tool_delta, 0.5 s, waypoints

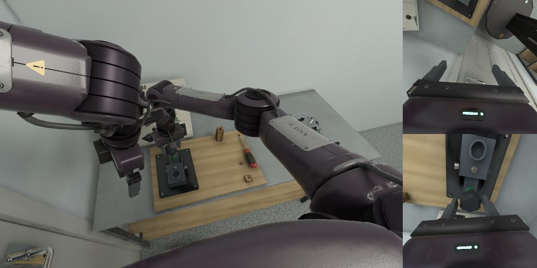R -128 629 404, 0 100 0, -89 0 -46, 58. L -182 378 181, -26 96 -10, 56 6 -83, 110. Base. Head -17 52. Camera 751, 0 79 61, 100 0 0

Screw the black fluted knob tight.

R500500500500501376500 L500500500500500500500 B500500500
